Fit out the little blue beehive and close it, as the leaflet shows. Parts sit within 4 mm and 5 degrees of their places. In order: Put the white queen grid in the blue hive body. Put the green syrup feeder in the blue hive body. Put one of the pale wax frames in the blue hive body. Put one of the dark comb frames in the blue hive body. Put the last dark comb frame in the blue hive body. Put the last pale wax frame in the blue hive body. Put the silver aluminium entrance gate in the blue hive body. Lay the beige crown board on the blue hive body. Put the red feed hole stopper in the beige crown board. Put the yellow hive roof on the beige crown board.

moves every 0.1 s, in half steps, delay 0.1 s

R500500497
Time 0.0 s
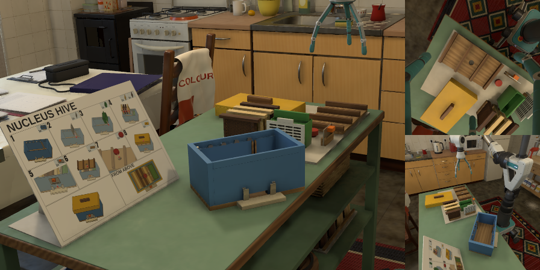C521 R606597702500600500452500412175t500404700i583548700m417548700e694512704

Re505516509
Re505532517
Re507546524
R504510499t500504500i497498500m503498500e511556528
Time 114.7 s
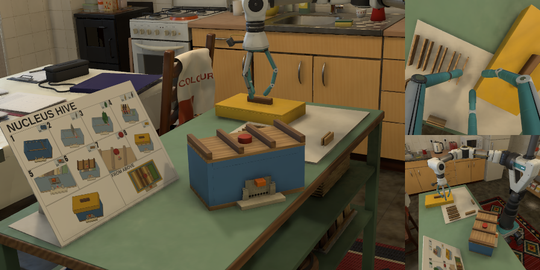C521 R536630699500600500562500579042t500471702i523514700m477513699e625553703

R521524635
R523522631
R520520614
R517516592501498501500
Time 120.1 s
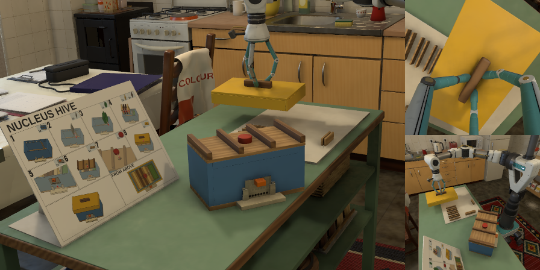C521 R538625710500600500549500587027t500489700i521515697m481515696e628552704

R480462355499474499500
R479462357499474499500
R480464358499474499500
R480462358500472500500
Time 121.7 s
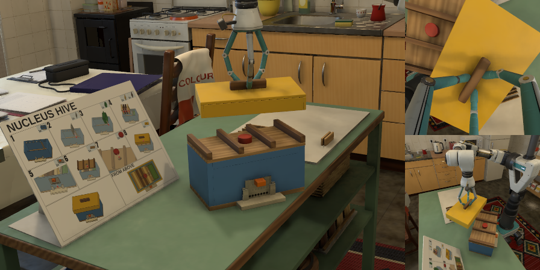C521 R523601616500600500490500599027t500489700i521515697m481515696e590536674

R480466358500474500500
R481484360500474500500
R483508370499476501500
R488540404499482501500
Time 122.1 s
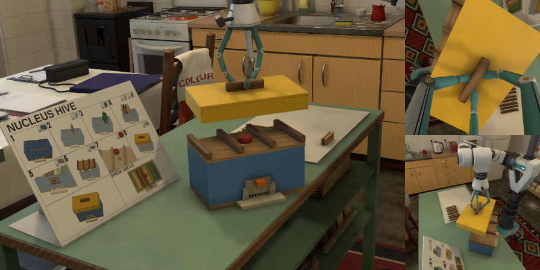C521 R520595593500600500475500597027t500489700i521515697m481515696e580533657

R494558442e477524464
R499550476e489520488
R500528492500498503500e496506496
hold
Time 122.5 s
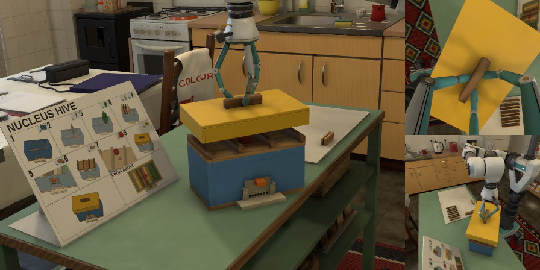C521 R518603581500600500467500594027t500489700i521515697m481515696e575536649

hold
hold
hold
hold
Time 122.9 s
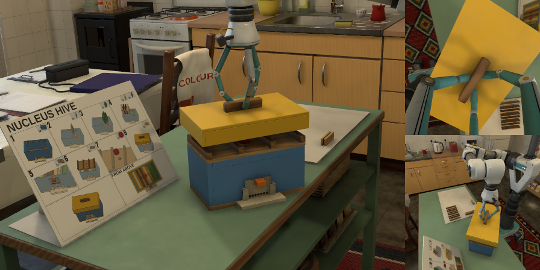C521 R518604580499600500467500594027t500489700i521515697m481515696e575536649

R504500499
R504502499
hold
hold
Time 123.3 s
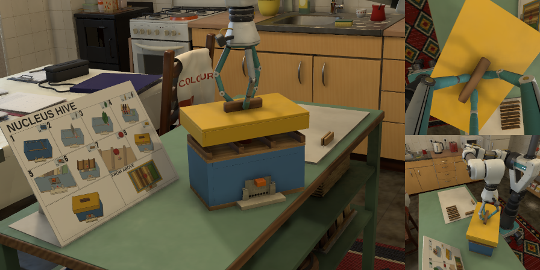C521 R518604581499600500467500594027t500489700i521515697m481515696e575537649

hold
R503510500496500499500
R504520501492502497500
R504528501
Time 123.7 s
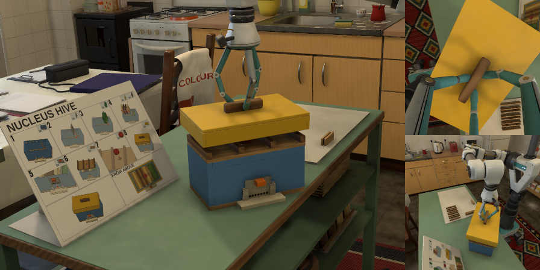C521 R518605581500600499467501594027t500489700i521515697m481515696e575537650

R503528500494502497500
R503526497
R503528497
R501530499
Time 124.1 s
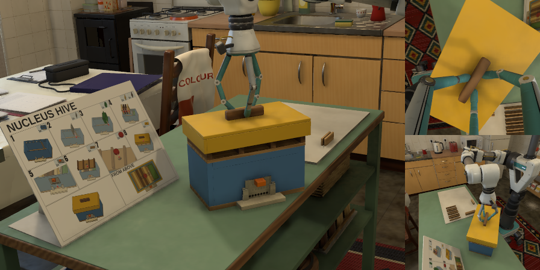C521 R519610581501600495468505594027t500489700i521515697m481515696e575541652

R501534499
R500534497
R501532496
R501528496
